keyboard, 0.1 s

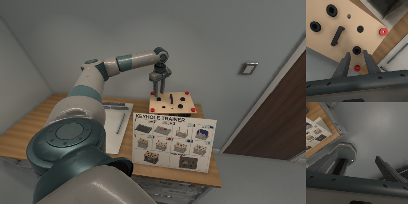R 460 220 21, -1 100 0, 68 1 -74, 128. L 37 493 651, 0 100 0, -77 0 -64, 44. Base. Head 47 41. Camera 720, 0 66 75, 100 1 0

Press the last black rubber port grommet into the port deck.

R> a1 L> a1 B -14 15 -0.7
